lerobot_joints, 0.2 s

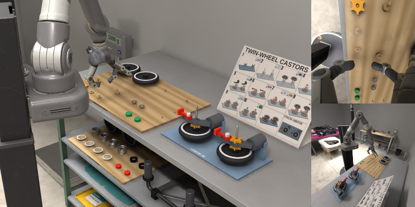R joints -65 27 -9 127 -3 28 26, 308 356 81, 7 2 -100, 94 34 7, 44, tips 0 -35 158, 30 125 157, 0 32 161, -30 124 157. Torso joints 776. Base. Camera -78 -1482 907, 29 85 -44, 95 -32 0
{"j1.pos": -65.2, "j2.pos": 26.7, "j3.pos": -9.4, "j4.pos": 126.8, "j5.pos": -3.4, "j6.pos": 27.9, "j7.pos": 26.5, "grip.pos": 29, "thumb_x.pos": 0.0, "thumb_y.pos": -34.5, "thumb_z.pos": 157.9, "index_x.pos": 30.3, "index_y.pos": 124.9, "index_z.pos": 156.7, "middle_x.pos": 0.0, "middle_y.pos": 32.3, "middle_z.pos": 160.5, "ring_x.pos": -30.3, "ring_y.pos": 124.4, "ring_z.pos": 156.8, "t1.pos": 775.6, "forward.pos": 0.0, "left.pos": 0.0, "turn_left.pos": 0.0}

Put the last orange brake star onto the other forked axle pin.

{"j1.pos": -70.7, "j2.pos": 30.4, "j3.pos": -9.1, "j4.pos": 121.8, "j5.pos": -3.3, "j6.pos": 29.3, "j7.pos": 31.5, "grip.pos": 29, "thumb_x.pos": 0.0, "thumb_y.pos": -34.4, "thumb_z.pos": 158.0, "index_x.pos": 30.3, "index_y.pos": 125.3, "index_z.pos": 156.7, "middle_x.pos": 0.0, "middle_y.pos": 32.4, "middle_z.pos": 160.4, "ring_x.pos": -30.3, "ring_y.pos": 124.3, "ring_z.pos": 157.0, "t1.pos": 775.6, "forward.pos": 0.0, "left.pos": 0.0, "turn_left.pos": 0.0}
